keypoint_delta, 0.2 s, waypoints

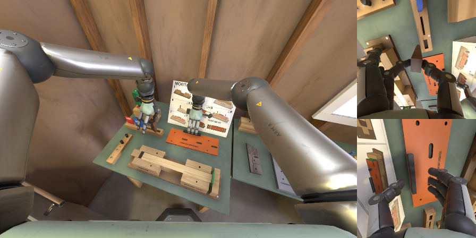R 97 608 473, -7 96 -28, -26 -29 -92, 50, tips 0 -35 144, 23 33 147, 0 33 147, -23 33 147. L -149 505 446, -3 100 -4, 61 5 79, 15, tips 0 17 144, 23 -78 145, 0 -16 146, -23 -82 144. Base. Camera 1523, 0 74 68, 100 0 0

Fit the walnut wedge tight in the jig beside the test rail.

R500500500501501504499499496t500500500i500501500r500501500 L493490481495500487508501514t500474487i500501501m500539476r500500500 B500500500
